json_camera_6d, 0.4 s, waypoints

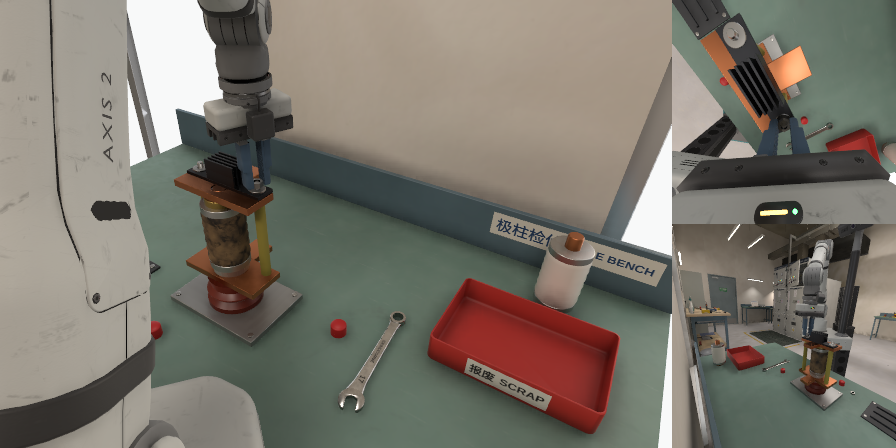R -119 -69 686, 0 83 56, 83 -31 46, 16. Base. Camera 594, 0 -83 -56
{"arm": {"position": [-0.119, -0.069, 0.686], "rotation": [-0.560, -0.465, 0.686, 0.829, -0.314, 0.463], "gripper": 0.016}, "base": [0.000, 0.000, 0.000]}

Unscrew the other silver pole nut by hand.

{"arm": {"position": [-0.119, -0.069, 0.686], "rotation": [-0.998, -0.040, 0.056, 0.069, -0.558, 0.827], "gripper": 0.000}, "base": [0.000, 0.000, 0.000]}
